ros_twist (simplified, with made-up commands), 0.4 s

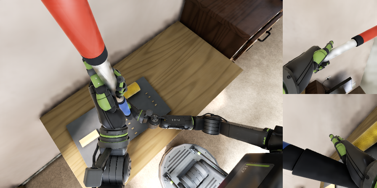R 653 189 946, 46 89 6, 89 -46 -2, 30, tips 57 103 75, 27 143 97, 4 153 102, -18 145 97, -40 123 85. L 535 120 1410, 13 -92 38, -97 -20 -13, 0, tips 65 -96 79, 21 -31 69, 5 -30 58, -12 -29 51, -28 -39 65. Base. Camera 387 213 1668, 29 -25 -92, -66 -76 0

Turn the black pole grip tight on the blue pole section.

right_twist: {linear: {x: -0.048, y: -0.121, z: 0.018}, angular: {x: 0.00, y: 0.00, z: 0.00}}
right_gripper: {position: 0.029}
right_thumb: {thumb_x: 0.000, thumb_y: 0.000, thumb_z: 0.000}
right_index: {index_x: 0.000, index_y: 0.000, index_z: 0.000}
right_middle: {middle_x: 0.000, middle_y: 0.000, middle_z: 0.000}
right_ring: {ring_x: 0.000, ring_y: 0.000, ring_z: 0.000}
right_little: {little_x: 0.000, little_y: 0.000, little_z: 0.000}
left_twist: {linear: {x: 0.001, y: -0.003, z: 0.000}, angular: {x: 0.00, y: 0.00, z: 0.00}}
left_gripper: {position: 0.000}
left_thumb: {thumb_x: 0.000, thumb_y: 0.000, thumb_z: 0.000}
left_index: {index_x: 0.000, index_y: 0.000, index_z: 0.000}
left_middle: {middle_x: 0.000, middle_y: 0.000, middle_z: 0.000}
left_ring: {ring_x: 0.000, ring_y: 0.000, ring_z: 0.000}
left_little: {little_x: 0.000, little_y: 0.000, little_z: 0.000}
cmd_vel: {linear: {x: 0.000, y: 0.000}, angular: {z: 0.000}}
